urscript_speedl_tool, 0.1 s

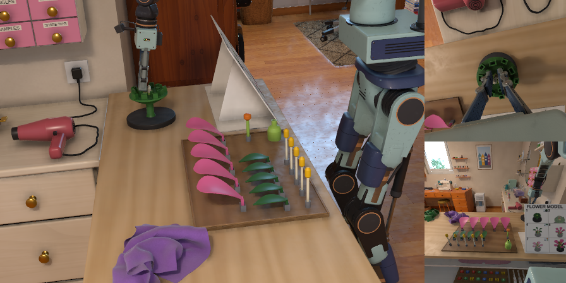R -262 615 1777, -17 98 -3, -19 0 98, 16. Base. Camera 1527, -3 42 90, 100 7 0

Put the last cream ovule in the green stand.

speedl(in_tool([-0.002, -0.110, -0.098, 0.00, 0.00, 0.00]), a=5)
rq_move(196)
set_base([0.000, 0.000, 0.00])
